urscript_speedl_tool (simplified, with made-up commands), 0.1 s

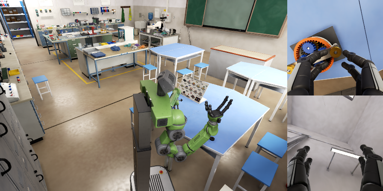R 464 540 824, -7 -99 -10, -96 9 -28, 126, tips 18 -74 147, 18 74 147, -18 74 147, -18 -74 147. L 378 1144 1574, 0 100 0, 25 0 -97, 37, tips 18 27 146, 18 -27 147, -18 -26 147, -18 26 146. Base. Camera 1233, 0 51 86, 100 0 0

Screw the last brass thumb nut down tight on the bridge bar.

right: speedl(in_tool([0.000, 0.000, 0.000, 0.00, 0.00, 0.00]), a=5)
right: rq_move(0)
right: set_thumb([0.000, 0.000, 0.000])
right: set_index([0.000, 0.000, 0.000])
right: set_middle([0.000, 0.000, 0.000])
right: set_ring([0.000, 0.000, 0.000])
left: speedl(in_tool([0.006, 0.005, 0.006, 0.00, 0.00, -0.06]), a=5)
left: rq_move(179)
left: set_thumb([0.000, 0.000, 0.000])
left: set_index([0.000, 0.000, 0.000])
left: set_middle([0.000, 0.000, 0.000])
left: set_ring([0.000, 0.000, 0.000])
set_base([0.000, 0.000, 0.00])
